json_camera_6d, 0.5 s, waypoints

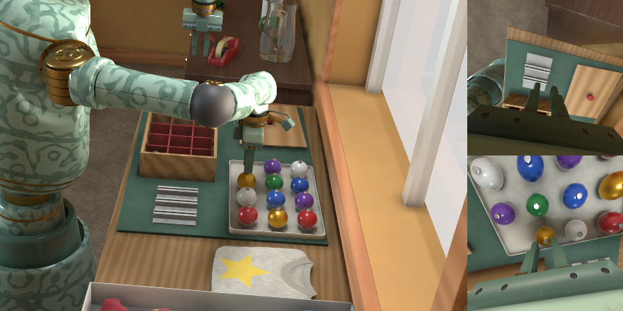R 36 23 1782, -9 86 51, 1 51 -86, 24. L -97 -303 2084, -9 86 51, 100 8 5, 20. Base. Camera 1768, 9 -86 -51
{"right": {"position": [0.036, 0.023, 1.782], "rotation": [0.996, 0.074, 0.054, 0.009, 0.513, -0.859], "gripper": 0.024}, "left": {"position": [-0.097, -0.303, 2.084], "rotation": [-0.008, -0.509, 0.861, 0.996, 0.076, 0.054], "gripper": 0.020}, "base": [0.000, 0.000, 0.000]}

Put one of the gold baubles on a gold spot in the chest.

{"right": {"position": [0.035, 0.034, 1.789], "rotation": [0.996, 0.074, 0.054, 0.009, 0.513, -0.858], "gripper": 0.024}, "left": {"position": [-0.097, -0.304, 2.084], "rotation": [-0.008, -0.509, 0.861, 0.996, 0.076, 0.055], "gripper": 0.020}, "base": [0.000, 0.000, 0.000]}
